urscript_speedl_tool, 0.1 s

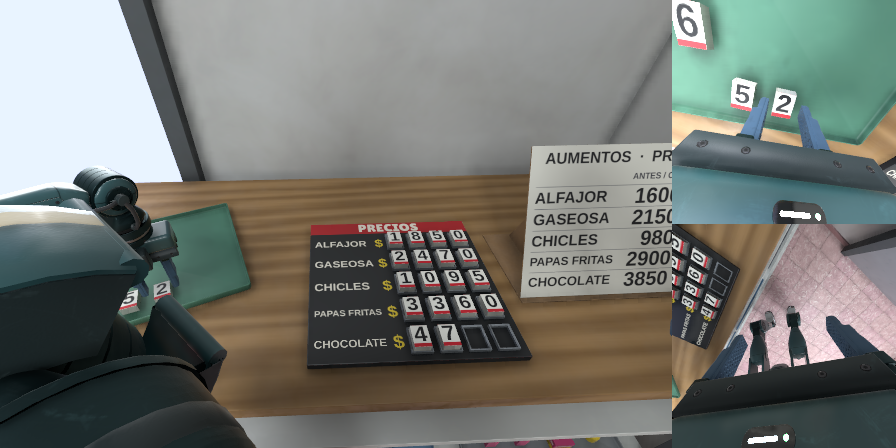R 335 235 113, 0 100 0, 76 0 -64, 110. L -326 471 388, 0 100 2, 91 -1 42, 42. Base. Head 40 40. Camera 508, 0 64 77, 100 0 0

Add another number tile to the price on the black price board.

speedl(in_tool([0.000, 0.000, 0.000, 0.00, 0.00, 0.00]), a=5) # right
rq_move(0) # right
speedl(in_tool([-0.001, -0.002, 0.039, 0.00, 0.00, 0.00]), a=5) # left
rq_move(158) # left
set_base([0.000, 0.000, 0.00])
set_head([0.00, 0.00])
